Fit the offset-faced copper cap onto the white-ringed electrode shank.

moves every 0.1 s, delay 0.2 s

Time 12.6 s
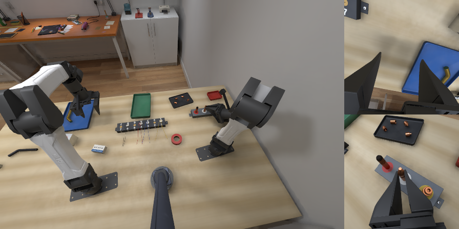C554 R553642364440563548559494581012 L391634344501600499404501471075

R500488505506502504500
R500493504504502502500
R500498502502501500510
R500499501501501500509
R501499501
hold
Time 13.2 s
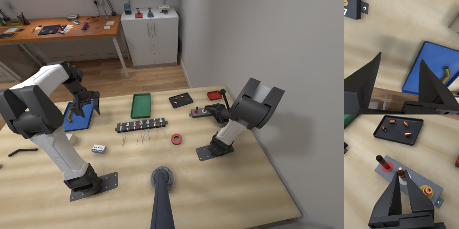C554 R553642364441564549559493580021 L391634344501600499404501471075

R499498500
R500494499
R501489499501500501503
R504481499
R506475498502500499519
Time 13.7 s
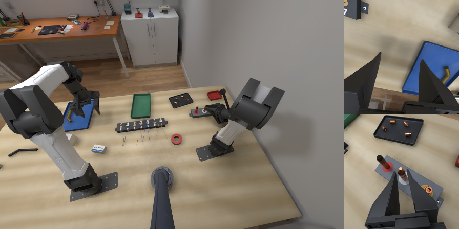C554 R553641363441564549560494580021 L391634344501600499404501471075

R508468496
R508465494501500500540
R508465493501500501540
R506468493501500501532
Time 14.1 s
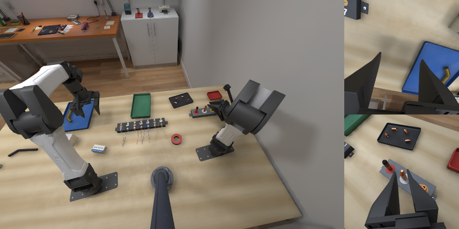C554 R556630362441564550560492580043 L391634344501600499404501471075

R505475494
R503481496
R502489498
hold
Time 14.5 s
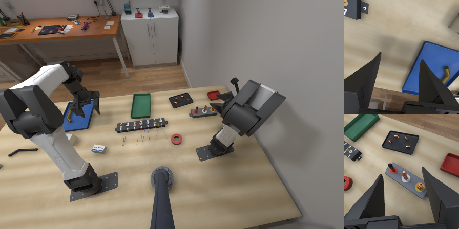C554 R558621360441563550560493580075 L391634344501600499404501471075

hold
R500498500500500499500
hold
hold
hold
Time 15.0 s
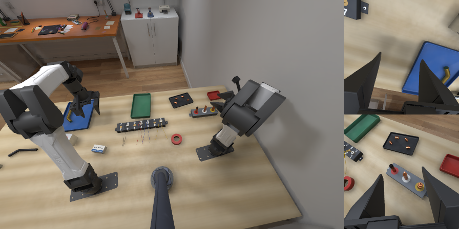C554 R558620359441563550559493580075 L391634344501600499404501471075

hold
hold
hold
hold
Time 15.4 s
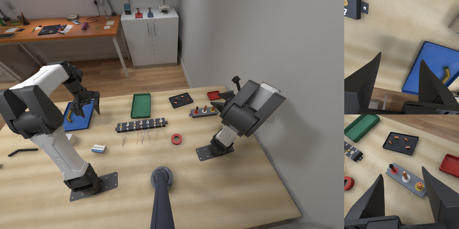C554 R559619359441563550560493580075 L391634344501600499404501471075

hold
hold
hold
hold
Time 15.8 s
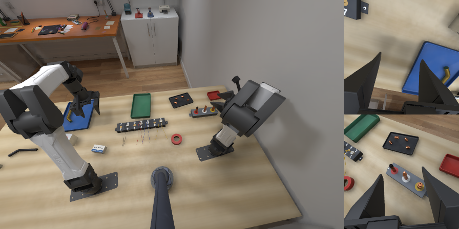C554 R559619359441563550560493580075 L391634344501600499404501471075

done
